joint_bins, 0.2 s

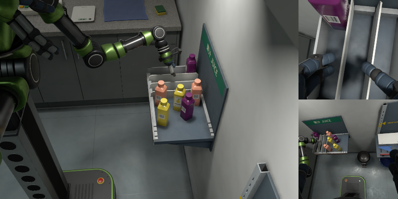R joints 89 90 139 -26 74 -24, 218 -248 1704, 63 20 -75, 11 -98 -17, 126, tips 0 -75 146, 12 74 147, -12 74 147. L joints 20 18 82 37 -91 68, 633 350 1027, 35 14 -92, 6 -99 -13, 42, tips 0 31 145, 12 -29 146, -12 -29 146. Torso joints 823. Base. Camera 400 -858 2090, 6 68 -73, 100 -9 0

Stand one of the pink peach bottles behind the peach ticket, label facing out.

128 128 128 128 128 128 255 128 128 128 128 128 128 128 128 128 114 125 154 122 110 160 88 128 128 128 128 128 128 128 128 128 128 128 128 128
